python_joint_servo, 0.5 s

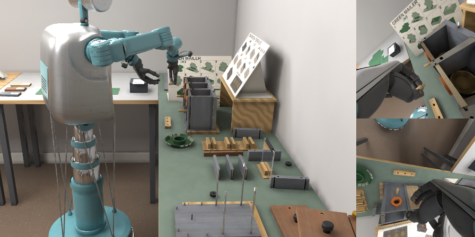R joints 103 -3 -107 119 58 -106 5, 390 -39 264, 71 -66 -24, 23 54 -81, 28, tips 15 25 124, 24 68 126, 7 68 125. L joints 89 1 -88 65 68 -107 139, 526 26 212, -4 -24 -97, -22 -95 24, 9, tips 15 -33 125, 24 -57 125, 6 -57 125. Torso joints 380. Base. Camera -421 -1787 788, 44 82 -36, 88 -47 2
right.servo_j([1.804, -0.045, -1.873, 2.076, 1.008, -1.844, 0.084])
right.gripper.move(0.028)
right.move_thumb(0.015, 0.025, 0.124)
right.move_index(0.024, 0.068, 0.126)
right.move_middle(0.007, 0.068, 0.125)
left.servo_j([1.546, 0.009, -1.530, 1.129, 1.191, -1.863, 2.431])
left.gripper.move(0.009)
left.move_thumb(0.015, -0.033, 0.125)
left.move_index(0.024, -0.057, 0.125)
left.move_middle(0.006, -0.057, 0.125)
torso.move(0.380)
base.move(0.000, 0.000, 0.000)

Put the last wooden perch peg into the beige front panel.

right.servo_j([1.573, -0.132, -1.912, 1.887, 0.724, -1.879, -0.575])
right.move_thumb(0.015, 0.024, 0.124)
right.move_index(0.024, 0.068, 0.125)
right.move_middle(0.006, 0.068, 0.126)
left.servo_j([1.546, 0.007, -1.530, 1.126, 1.192, -1.864, 2.429])
left.gripper.move(0.000)
left.move_thumb(0.016, -0.044, 0.121)
left.move_index(0.023, -0.052, 0.123)
left.move_middle(0.007, -0.053, 0.123)
torso.move(0.379)
